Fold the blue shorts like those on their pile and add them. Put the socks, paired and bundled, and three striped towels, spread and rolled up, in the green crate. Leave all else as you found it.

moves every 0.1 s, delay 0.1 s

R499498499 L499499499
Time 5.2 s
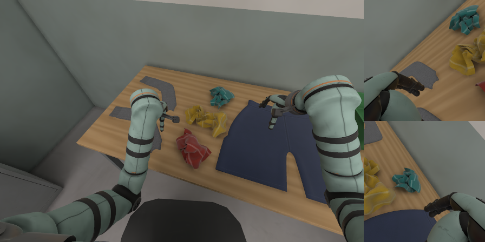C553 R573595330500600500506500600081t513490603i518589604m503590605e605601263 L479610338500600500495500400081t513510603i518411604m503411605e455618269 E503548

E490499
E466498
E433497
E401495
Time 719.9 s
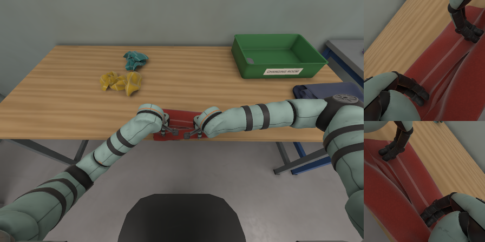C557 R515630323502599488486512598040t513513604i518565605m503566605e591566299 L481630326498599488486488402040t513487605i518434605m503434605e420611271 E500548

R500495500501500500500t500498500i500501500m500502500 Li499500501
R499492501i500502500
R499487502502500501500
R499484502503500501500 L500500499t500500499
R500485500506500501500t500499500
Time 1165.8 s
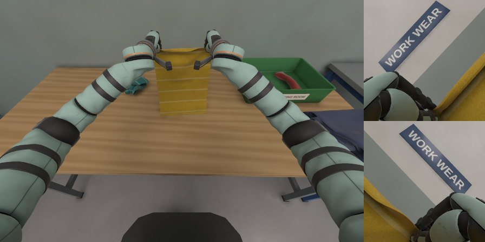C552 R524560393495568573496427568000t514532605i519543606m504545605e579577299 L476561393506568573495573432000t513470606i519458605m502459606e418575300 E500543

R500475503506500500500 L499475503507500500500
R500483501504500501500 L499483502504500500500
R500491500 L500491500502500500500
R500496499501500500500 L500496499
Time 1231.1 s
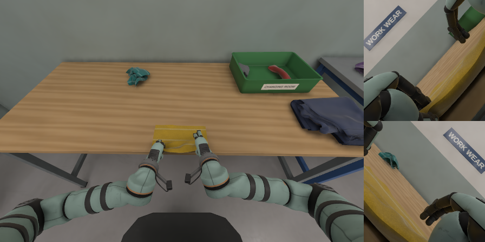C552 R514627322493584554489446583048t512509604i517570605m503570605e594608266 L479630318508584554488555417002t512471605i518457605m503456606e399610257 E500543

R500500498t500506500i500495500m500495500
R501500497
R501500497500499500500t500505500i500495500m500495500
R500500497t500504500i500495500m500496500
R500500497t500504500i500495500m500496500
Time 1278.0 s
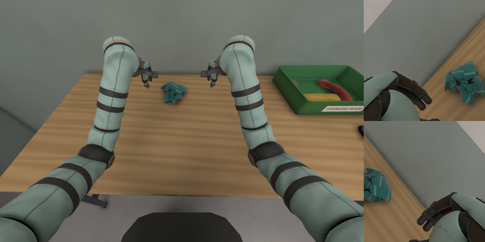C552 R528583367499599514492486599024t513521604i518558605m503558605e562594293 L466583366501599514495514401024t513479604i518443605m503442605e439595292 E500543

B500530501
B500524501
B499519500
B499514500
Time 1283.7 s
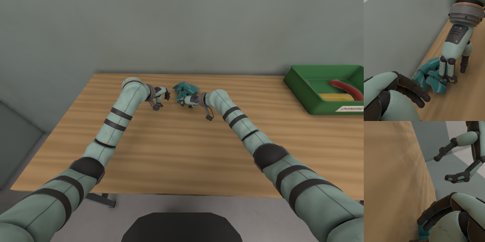C552 R505630380481586547406470517024t513521604i518558605m503558605e564596291 L478614370511598518450521416034t513484604i518438605m503437605e428603284 E500543

hold
hold
R500499501
R500499504
R500498506
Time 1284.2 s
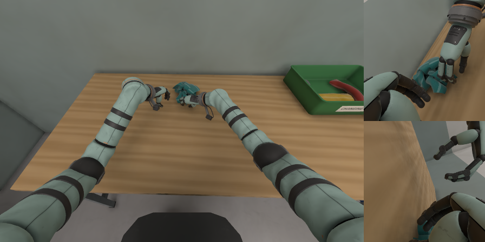C552 R505631381481586547406470517024t513521604i518558605m503558605e563595292 L478614371511598518450521416034t513484604i518438605m503437605e428603284 E500543

R501498507
R501498507
R500498507
R500498505
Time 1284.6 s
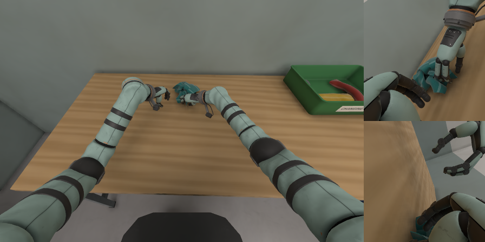C552 R505631385481586547406470517024t513521604i518558605m503558605e560592294 L478614370511598518450521416034t513484604i518438605m503437605e428603284 E500543

R500498503
hold
R500497499
hold
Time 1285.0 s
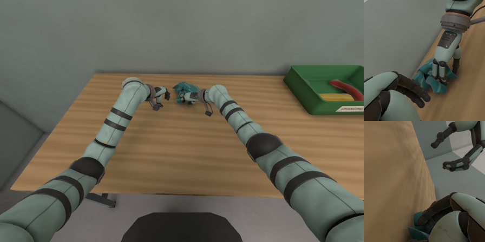C552 R505631387481586547406470517024t513521604i518558605m503558605e558589296 L478614370511598518450521416034t513484604i518438605m503437605e428603284 E500543

hold
Rt500503500i500498500m500498500
Rt500505500i500496500m500495500
R501498498
Rt500504500i500496500m500495500
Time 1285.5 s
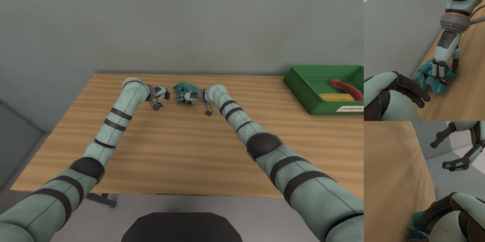C552 R505631387481586547406470517021t513523604i518556605m503556605e558589296 L478614370511598518450521416034t513484604i518438605m503437605e428603284 E500543

Rt500503500i500496500m500495500
Rt500503500i500496500m500495500
Rt500503500i500496500m500495500
Rt500503500i500496500m500495500
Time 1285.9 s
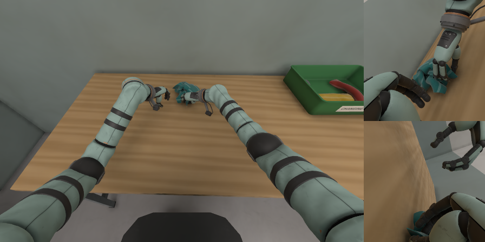C552 R505631387481586547406470517012t513527604i518552605m503551605e558589296 L478614370511598518450521416034t513484604i518438605m503437605e428603284 E500543

Rt500504500i500496500m500495500
Ri500495500m500495500
Rt500504500i500495500m500495500
Rt500504500i500495500m500495500
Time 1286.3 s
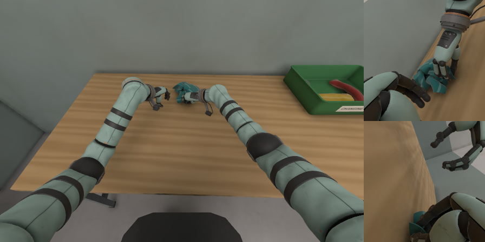C552 R505631387481586547406470517002t513531604i518547605m503544605e558589296 L478614370511598518450521416034t513484604i518438605m503437605e428603284 E500543

Rt500504500i500495499m500495500
Rt500506500i500494499
Ri500494498
Rt500512496i499492497m501494497
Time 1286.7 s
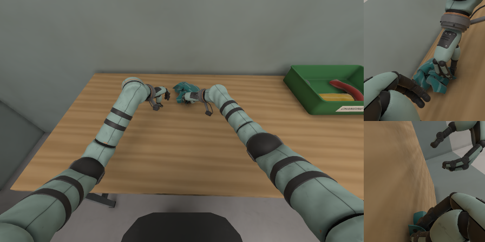C552 R505631387481586547406470517000t513531606i518543606m503541607e558589296 L478614370511598518450521416034t513484604i518438605m503437605e428603284 E500543

Rt502522491i498486494m501491495
Rt503529486i497482491m502488493
hold
hold
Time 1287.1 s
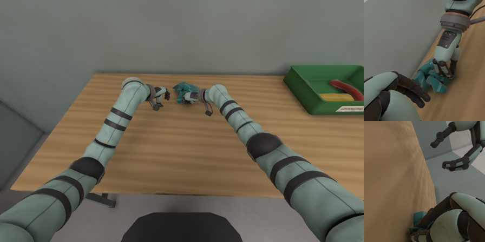C552 R505631387481586547406470517000t514533605i518542606m502539606e558589296 L478614370511598518450521416034t513484604i518438605m503437605e428603284 E500543

hold
hold
hold
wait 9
R504496497499501501500
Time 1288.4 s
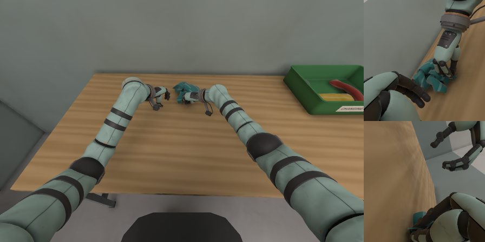C552 R505631387481586547406470517000t514533605i519542605m502538606e558589296 L478614370511598518450521416034t513484604i518438605m503437605e428603284 E500543

R509495495498503502500
R514494494496506503500
R518494493495507503500
R518495493495508503500
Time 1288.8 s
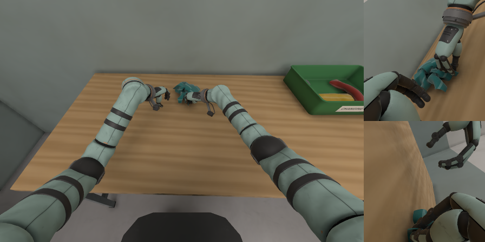C552 R509630386481587545408468523000t514533605i519542605m502538606e562592294 L478614370511598518450521416034t513484604i518438605m503437605e428603284 E500543

R518495493495508504500
R518496493494509504500
R518496493494510503500
R518496494494510503500
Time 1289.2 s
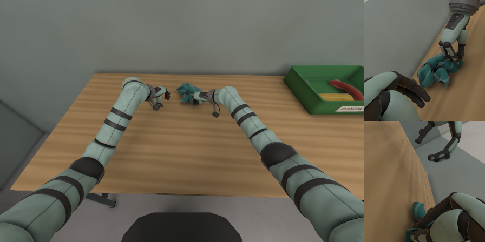C552 R517628383482590540414466537000t514533605i519542605m502538606e570595291 L478614370511598518450521416034t513484604i518438605m503437605e428603284 E500543

R519497494494510503500
R518497494495510502500
R517498494495510502500
R514498495496508502500
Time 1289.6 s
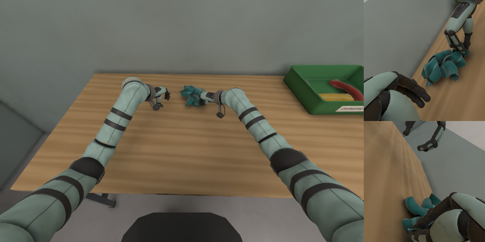C552 R525628381484593534422467553000t514533605i519542605m502538606e577597287 L478614370511598518450521416034t513484604i518438605m503437605e428603284 E500543

R510498496497505502500t502527487
hold
R501498499499501500500
R500498499
